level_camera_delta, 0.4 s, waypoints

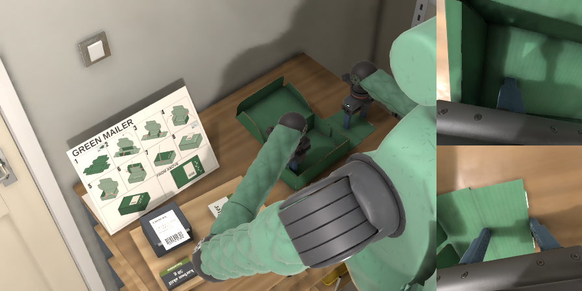R 373 1500 1394, -4 100 -3, 78 5 62, 71. L 144 1500 1197, 4 100 4, 79 -6 62, 0. Base. Camera 1515, -5 75 66, 100 7 0

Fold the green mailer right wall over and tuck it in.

R496496496499500501499 L502514498500500500501 B500500500
